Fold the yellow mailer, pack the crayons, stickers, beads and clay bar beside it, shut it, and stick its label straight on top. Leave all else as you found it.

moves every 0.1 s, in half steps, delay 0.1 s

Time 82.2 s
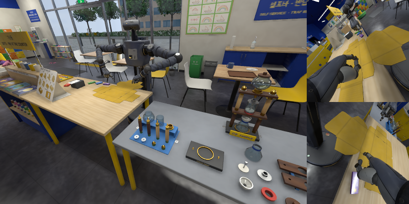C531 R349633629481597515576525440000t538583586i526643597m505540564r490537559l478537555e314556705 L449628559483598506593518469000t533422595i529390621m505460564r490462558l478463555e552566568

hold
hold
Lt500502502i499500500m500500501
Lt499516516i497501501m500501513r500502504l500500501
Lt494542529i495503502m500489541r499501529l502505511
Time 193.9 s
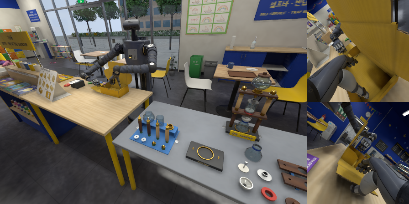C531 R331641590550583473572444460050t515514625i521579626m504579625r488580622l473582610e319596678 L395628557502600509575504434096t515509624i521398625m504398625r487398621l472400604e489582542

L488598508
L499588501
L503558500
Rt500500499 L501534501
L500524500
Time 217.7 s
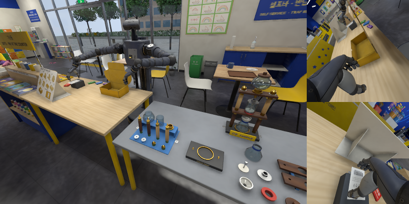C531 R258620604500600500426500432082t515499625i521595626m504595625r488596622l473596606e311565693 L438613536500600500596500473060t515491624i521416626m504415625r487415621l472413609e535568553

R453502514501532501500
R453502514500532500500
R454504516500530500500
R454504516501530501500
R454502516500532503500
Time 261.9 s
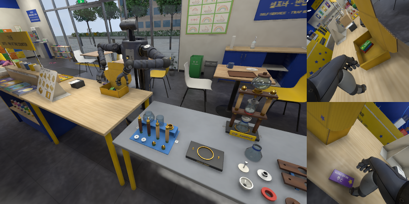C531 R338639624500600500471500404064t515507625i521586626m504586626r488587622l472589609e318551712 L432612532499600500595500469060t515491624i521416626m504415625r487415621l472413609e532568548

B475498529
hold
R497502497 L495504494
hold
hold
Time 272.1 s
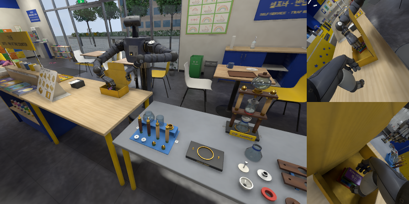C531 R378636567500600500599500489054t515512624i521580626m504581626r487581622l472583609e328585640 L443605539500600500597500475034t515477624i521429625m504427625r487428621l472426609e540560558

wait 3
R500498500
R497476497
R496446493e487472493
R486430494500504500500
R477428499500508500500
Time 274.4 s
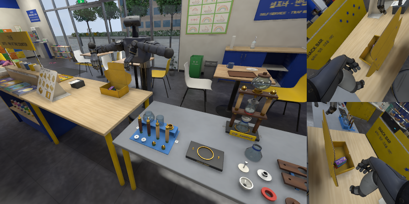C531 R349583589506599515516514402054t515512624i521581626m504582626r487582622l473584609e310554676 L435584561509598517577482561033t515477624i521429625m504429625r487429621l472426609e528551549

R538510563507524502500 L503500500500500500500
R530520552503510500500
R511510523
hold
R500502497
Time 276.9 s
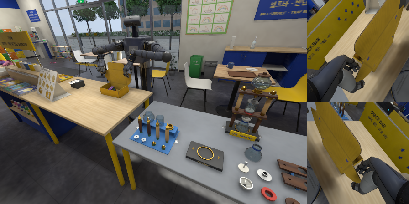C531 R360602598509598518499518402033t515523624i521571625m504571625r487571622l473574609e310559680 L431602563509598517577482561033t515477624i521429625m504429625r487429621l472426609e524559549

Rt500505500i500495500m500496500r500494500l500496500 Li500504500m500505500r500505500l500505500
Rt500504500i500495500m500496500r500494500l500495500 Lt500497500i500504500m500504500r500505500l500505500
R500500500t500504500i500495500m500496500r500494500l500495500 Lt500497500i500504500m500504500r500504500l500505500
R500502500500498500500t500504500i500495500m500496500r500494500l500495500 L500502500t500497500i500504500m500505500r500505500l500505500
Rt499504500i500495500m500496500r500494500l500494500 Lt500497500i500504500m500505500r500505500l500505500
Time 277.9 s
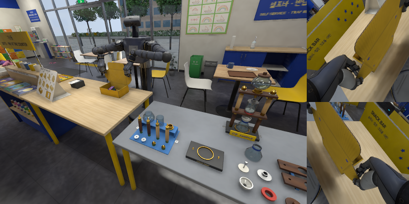C531 R359602597509598518500518402006t515536625i521556626m504557625r487552621l472557610e310559680 L431602563509598517578482560008t515467624i521443625m504445625r487445621l472444609e524559549

R499502499500496500500t500500499m500495500 L500502500501504501500t500496500i500506500m500504500
R496502493499484496500t500504499i500497499m500501500r500499500l501497500 L496502496504516502500t501494498i500504498m500501499r500504500l500503500
R496500487500472492500t501516496i499488497m500499499r500497500l501496500 L492502488506526503500t502482493i499510495m500503497
R493502484500468492500t502528489i498482494m500496497 L491502484507532504500t503470486i499515492m500505496
R493502481500466492500t504535483i498477490m501492496 L489500486507534507500t503470486i499517492m500505497
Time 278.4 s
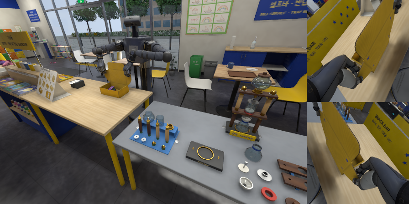C531 R359602596510598519515517403002t516537625i521555627m504553625r487549621l473550610e311559679 L430602561510598519586482548000t516463623i521445625m504450623r487451622l472449610e526559550

R496502481500466492500t504532484 L488500487507534507500i499520491m500505498r500501500
R501502483497466491500i500474488r500499500 L486500488505536506500i497521490l501501500
R502502484496464493500t503531484 L485500490504536507500t502472487m501506498r500502500
R503502483496464493500 L486500491504536507500i500521491l500501500
R503502483497464491500 L485500492504536507500
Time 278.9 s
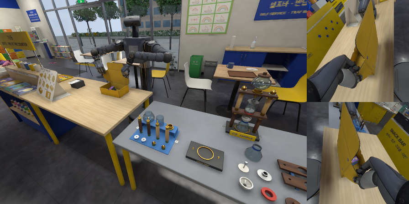C531 R358603591510597520547513413000t516540624i521555627m505550623r487547621l473549610e311562674 L427603557510597520598486517000t517461623i523446625m505452623r487452622l473450610e524561549

R506502483497464491500 L483500494505534509500
R508500485496464493500 L482500495505534509500
R509500483496464493500 L480500497504536507500e472506491
R509500483496464493500i497476489 L479500498504536507500e468504489
R510500485496464493500 L477500499503536509500
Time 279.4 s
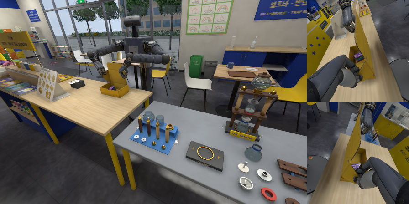C531 R360603586510597520574506433000t516540624i522554627m505550623r487547621l473549610e312566664 L422603556510597521598493482000t516461623i519447625m505451623r487453622l472450610e518563547

R513500485497466491500 L480500502503536509500t501472486m500507496
R516500485499466493500t503530485m500494497r501496498 L481500504504534507500
R517500486499464493500e513506455 L480500505505534506500
R515502483500466492500e514504454 L479504501507534504500
R505512473509476489500i497479490 L475512488514526500500
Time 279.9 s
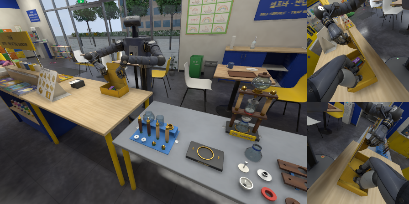C531 R363603582510597521592498462000t516540624i522552626m505551623r487547621l473549610e316569652 L416603556510597521587502451000t515461623i519447625m505451624r487453622l472450610e506566545

R494522462519484485500 L474522475524516494500
R486530456527494485500 L476530462529506487500
R482538454533502485500 L477538458530500483500
R481542460534506487500m500492496r501496498 L481542460530494480500i500517492m500509495
R480546464533510491500 L486546464529492478500
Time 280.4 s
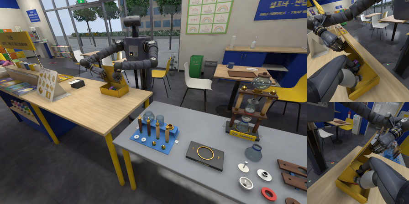C531 R361610573522588543595492469000t515540624i520552626m505552624r487547621l473549610e326573632 L410610548521588543583508444000t515461623i519448625m505450624r487453622l472450610e487571546

R481550468534510493500 L490550466528490477500
R482550475534510495500 L492548471523490478500i495514493m501510494
R490534487521506499500 L499530484515494486500
Rm500491495r501496498 L502510496
hold
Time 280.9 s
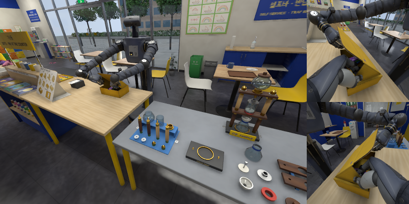C531 R357619567531572562592494461000t515540624i520552626m505552624r487546621l473549610e338574618 L408619542529573562588505452000t516461623i522448625m507449624r487453622l472450610e472574549

Lt500473487i497516493m498511493
hold
hold
hold
Lt499484494i496509496m498507496
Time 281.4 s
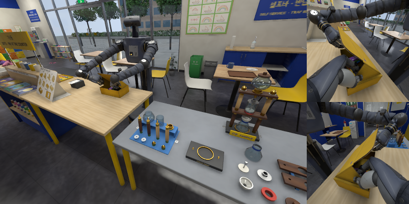C531 R357619567530573562592494461000t515540624i520552626m504552624r487546621l473549610e338574618 L408619542530573561588505452000t517461623i526449625m507450624r487453622l472450610e472574549

Lt500498500i499501500m500501500
Rt503529486m500490494 Lt500501500i500499500m501499500r500498500l500498500
Lt500502500i501497500m501497500r500497500l500497500
Lt499503499i501495500m501496499r500495500l500496500
Lt499506499i502489500m500492500r500489500l500490500
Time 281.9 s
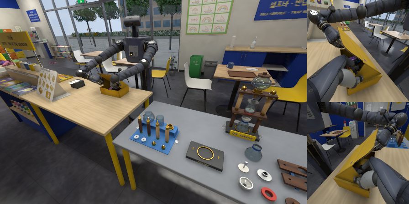C531 R357619567530573562592494461000t515540624i520552626m502552624r487546621l473549610e338574618 L408619542530573561588505452004t517465624i526445626m508447624r487450622l472448609e472574549

Lt498515500i500484500m499484501r500482500l500480500
Lt499521501i498481500m499481501r500473500l500475500
Lt499525501i496477500m498474501r500472500l499475500
Lt499516500i496482499m498481500l500484500
Li497490500m498488500r500490500l502493499
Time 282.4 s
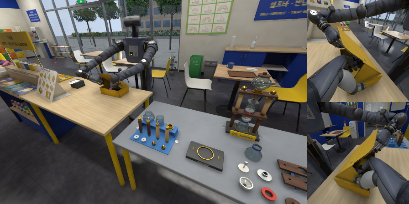C531 R357619567530573562592494461000t515540624i520552626m502552624r487546621l473549610e338574618 L408619542530573561588505452062t515492625i523415626m506416625r487415622l471414610e472574549

Ll502497499
Lt500501500i499499500m499498500l500497499
hold
Ll500499500
Ll500499500
L497494494499498499500
L493480481499494496500
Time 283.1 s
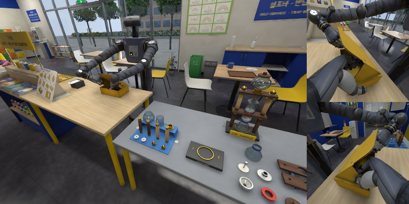C531 R357619567530573562592494461000t515540624i520552626m502552624r487546621l473549610e338574618 L408619542530573561588505452068t515495624i521412625m504412625r487411622l472409609e472573549

L494468470496490493500
Rt502528487i499480491m503490494 L504466463490488493500
L528472460485486495500e549472479
L562478458477482496500
L577478466470478498500
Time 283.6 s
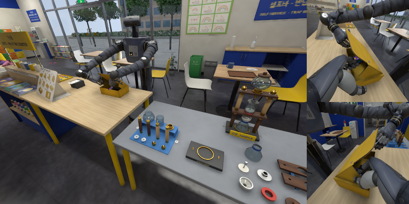C531 R357619567530573562592494461000t515540624i520552626m505552624r487546621l473549610e338574618 L411612533527577557592496462068t515495624i521412625m504411625r487411622l472409609e482567545

L561462483465472498500
Rm500489493 L538448503463466496500
L521436519461462496500
L510430529458460496500
L505430534458458496500e570442511
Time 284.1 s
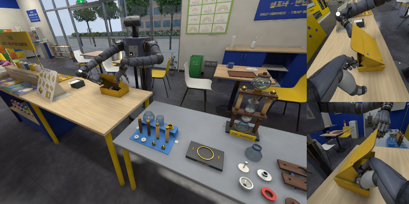C531 R357619567530573562592494461000t515540624i520552626m505552623r487545621l473549610e338574618 L424599531516593533599484497068t515495624i521412625m504411625r487411622l472409609e513556545

L499434537462458497500
L486440541466454499500
L475448546470450501500
L457458554477446505500
L444468561483444508500
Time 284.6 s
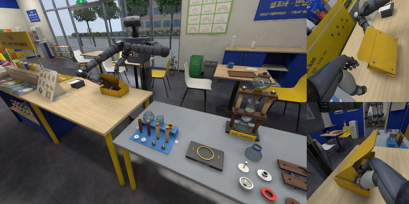C531 R357619567530573562592495461000t515540624i520552626m505552623r487545621l473549610e338574618 L420583541509599505589490545068t515495624i521412625m504411625r487411622l472409609e515544545

L436474563487442510500
L432480564490442512500
L426486564490444512500
L425494560491450511500e357476508
L434510543493466507500e385486515
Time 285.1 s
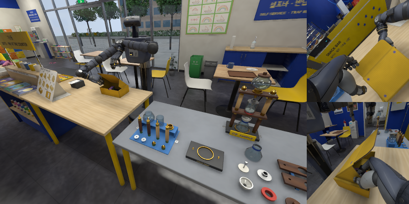C531 R357619567530573562592495461000t515540624i520552626m505552623r487545621l473549610e338574618 L401577558498600495554505584068t515495624i521412625m504411625r487411622l472409609e482537543

L445526527496482504500
L454536516
L456542509
L456542506
L462538503
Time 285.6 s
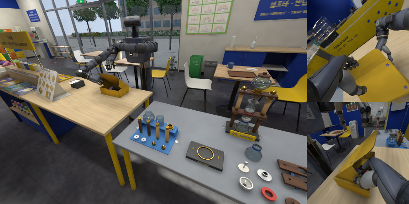C531 R357619567530573562592495461000t515540624i520552626m505552623r487545621l473549610e338574618 L386586564497600492543509590068t515495624i521412625m504411625r487411622l472409609e465541546

Rm500488492 L476528495
L490518487
L497510491
hold
Ri499481492m497487492
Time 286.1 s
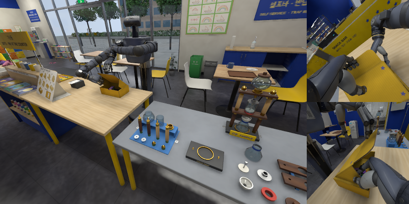C531 R357619567530573562592495461000t516539624i520551626m508551623r487545621l473549610e338574618 L382592563496600492543509590068t515495624i521412625m504411625r487411622l472409609e463544547

hold
hold
Rm501490494
R500500500500500500500
hold
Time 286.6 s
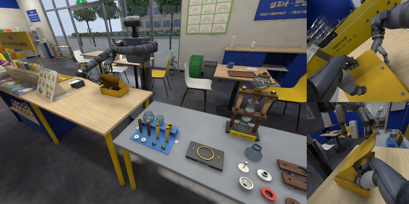C531 R357619567530573562592494461000t515539624i521551626m506551623r487545621l473549610e338574618 L381591563496600492543509590068t515495624i521412625m504411625r487411622l472409609e463544547

Ri498482492m498488492
hold
R500500500500500500500
Ri496484493
hold
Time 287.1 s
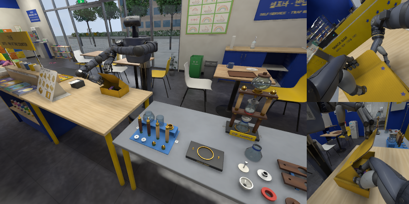C531 R357619567531572562592494461000t517539624i525551626m507551623r488543620l473549610e338574618 L381591563496600492543509590068t515495624i521412625m504411625r487411622l472409609e463544547

hold
Ri493486494
hold
Rt499524490i494487495m498490494
Rt500509497i500495498m499496498
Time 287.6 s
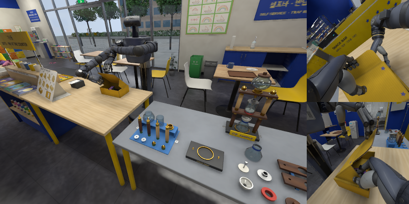C531 R357619567530572562592494461000t516539624i523552626m505551623r488543619l473549610e338574618 L381591563496600492543509590068t515495624i521412625m504411625r487411622l472409609e463544547

Rt501499500i503500500m502500500r500501500l500501500
Rt501498500i504501500m504502500r500502500l500502500
Rt500498500i503504501m502503500r499504500l500504500
Rt500497500i503505501m501505500r499505500l500505500
Rt499490500i501516500m500513502r498519502l500519501
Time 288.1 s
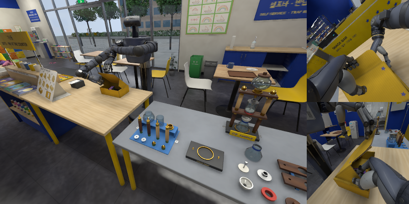C531 R357619567530572562592494461004t518535625i527553626m507554623r488546619l473553610e338574618 L381591563496600492543509590068t515495624i521412625m504411625r487411622l472409609e463544547

Rt498482499i498526498m499519502r499522503l500520500
Rt498477499i497524497m499521502r499526502l500522500
Rt499475500i498524499m498529501r501524501l498524498
Rt499476500i497522500m498524502r501526501l499524496
Rt500479499i497520500m498525500r501528500l501519494
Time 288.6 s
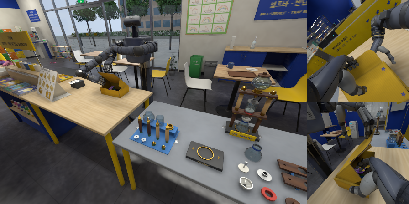C531 R357619567530573562592494461074t515502625i524590626m505591626r487586623l471591609e338574618 L381591563496600492543509590068t515495624i521412625m504411625r487411622l472409609e463544547

Rt500486498r501520499l501513494
Rr500511498l500508496
Ri499504499m500503499r500504499
hold
hold
Ri500501500
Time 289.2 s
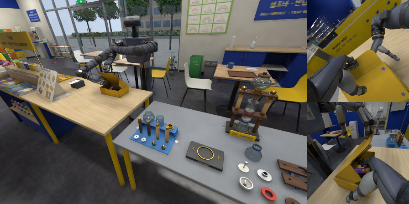C531 R357619567530573562592494461096t515488623i521606624m504607625r487607621l472604602e338574618 L381591563496600492543509590068t515495624i521412625m504411625r487411622l472409609e463544547

hold
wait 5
R499498499
R493488490501504504500
R485478478503508509500 Li500499500
R472472477500510511500
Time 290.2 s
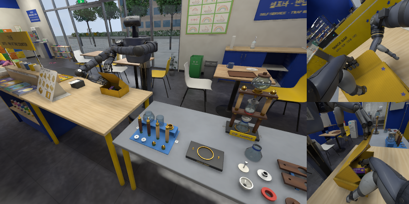C531 R356616565530573562591497459096t515488623i521606624m504607625r487607621l472604602e339572616 L381591563496600492543509590068t515495624i521412625m504411625r487411622l472409609e463544547

R458470485497510514500
R436476508492514518500 L500500500
R417486531487520521500
R427490536487534515500
R452488528491550508500e430504610
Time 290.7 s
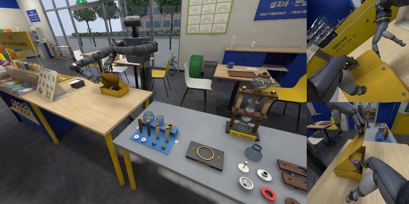C531 R339611567529582550581507442096t515488623i521606624m504607625r487607621l472604602e326568629 L381591563496600492543509590068t515495624i521412625m504411625r487411622l472409609e463544547

R475486520494560500500e440504611
R490486515496562496500
R495486513496562496500
R495486513500562494500
R497490511507562490500
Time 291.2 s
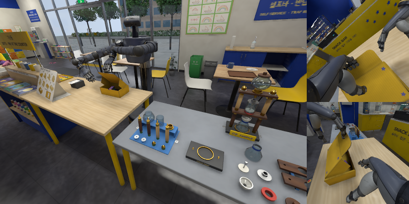C531 R335607570552582523535504406096t515488623i521606624m504607625r487607621l472604602e314569659 L381591563496600492543509590068t515495624i521412625m504411625r487411622l472409609e463544547

R498494507515558486500
R500498503523552481500 Li500501500
R500502500532546475500 Li500501500
R500506497539540471500e497490497
R500508494542536469500 Li500499500
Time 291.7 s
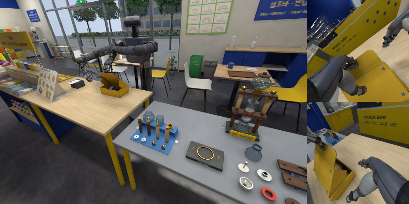C531 R336606571574566512491527404096t515488623i521606624m504607625r487607621l472604602e312567668 L381591563496600492543509590068t515495624i521412625m504412625r487411622l472409609e463544547

R500508494543532467500 Li500499500
R502510496544528465500
R502510493544526465500
R503512494544526465500
R503510494544526465500 Li500499500
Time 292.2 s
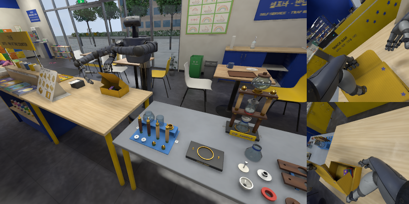C531 R337608569594532509483568429096t515488623i521606624m504607625r487607621l472604602e313568661 L381591563496600492543509590068t515495624i521412625m504412625r487411622l472409609e463544547

R504512496545526463500
R504512496545524463500e508508476
R504512499544524465500e506506483
R506510497544526465500
R507510499544526465500 Li500498500
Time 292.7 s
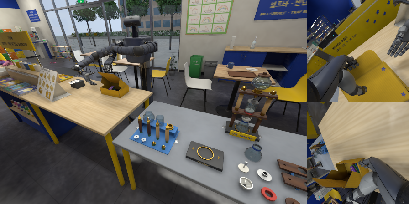C531 R339610568600497490500594467096t515488623i521606624m504607625r487607621l472604602e315571656 L381591563496600492543509590068t515495624i521412625m504412625r487411622l472409609e463544547

R507510499544524465500
R506510497542524466500
R504506499528516477500
hold
hold
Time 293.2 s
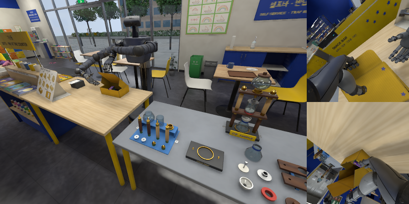C531 R340611567593479471520598494096t515488623i521606624m504607625r487607621l472604602e316574656 L381591563496600492543509590068t515495624i521412625m504412625r487411622l472409609e463544547

hold
hold
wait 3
R519500491
R536502483
R543502479
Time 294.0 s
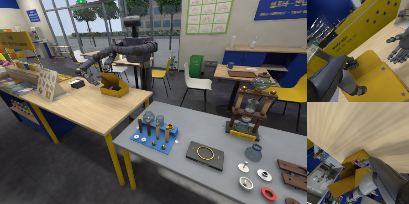C531 R343611565593479471520598494096t515488623i521606624m504607625r487607621l472604602e317575655 L381591563496600492543509590068t515495624i521412625m504412625r487411622l472409609e463544547

R543502479e502500487
R542504480500498500500
R534504484
R523504489
R509506497
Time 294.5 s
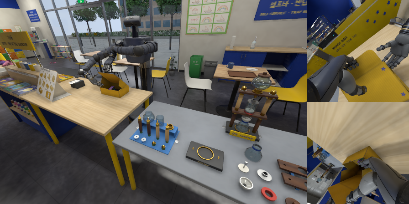C531 R353612560594479472520598494096t515488623i521606624m504606625r487607621l472604602e318576652 L381591563496600492543509590068t515495624i521412625m504412625r487411622l472409609e463544547

hold
R500504500
hold
Rm499503500
hold
Rm499504499
L500502497
Rm500504499 L497510491500498500500
Rm500505499 L495518486
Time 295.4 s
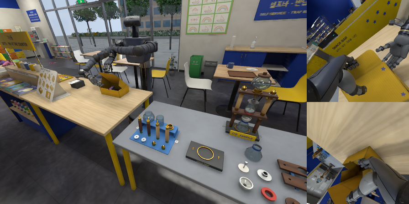C531 R353612560594479472519598493096t515488623i521606624m504605626r487607621l472604602e318576652 L381592562496600492543509590068t515495624i521412625m504412625r487411622l472409609e463544547

L493524484i500499500
L493528484
Rm500505498 L493532487
R500502500501500499500r499496502 L496534490
Rm500506498r499494502 L499536496i500501500
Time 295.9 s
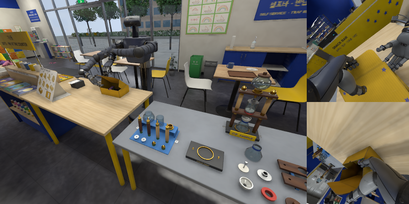C531 R353612560594480472519598493096t515488623i521606624m504604626r488612620l472604602e318576652 L380598559496600491542510590069t515495624i521410625m504412625r487411622l472409609e463548547

Rm500507498r499492502 L500540500i500502500
Rr498491503 L503540506
Rm500508498r498491503 L505538511i500502500e499514501
Rr498490503 L511536517500500500500m500503501
Rm501509498r498489503 L512532519496500501500m500505501
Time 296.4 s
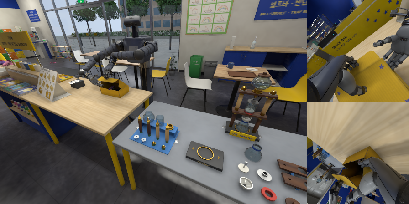C531 R353612560594480472519598494096t515488623i521606624m503604626r488611620l472604602e318576652 L380606559495599490542511590071t515495624i521411625m504408625r487411622l472409609e463552547

Rr498489503 L515532522491500503500m500506501
Rr499490503 L514528520490500504500i500503501m499507501
Rm501509497r499490503 L511520514i500504501m499507500r501501500
Rm501509497 L507512507500498500500
L506510503i500504500m500506499
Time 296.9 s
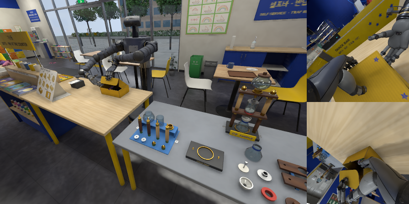C531 R353612560594479472520598494096t515488623i521606624m504605626r487606622l472604602e318576652 L382610563491598482541520589070t515495624i521410625m504410626r488411622l472409609e462555548

Li500504500m500506500
Rm502510497r500494501
R499504501r500495501 Li499504500
Rr500496501 Lm499505500
Rr499497501 Lt500497500i499503500m499503500r500502500l500502501
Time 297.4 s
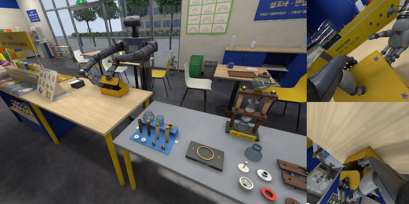C531 R353612560594479472520598494096t515488623i521606624m504605626r487604622l472604602e318576652 L382610563491598481541520589068t515495624i521412625m504412625r488411622l472409609e462555548

L501510501t500494500i500504500m500502500r500506500l500507501
Rr499498500 L503510503t501487500i500507500m500504500
Rm500510497 L504512504t501482499i500511500m500505500r500502500
Rr500498500 L503512503504500499500t500503500i500502500m500502500r499500500l500496499
R497502500r500498501 L501512501t500506500m500502500
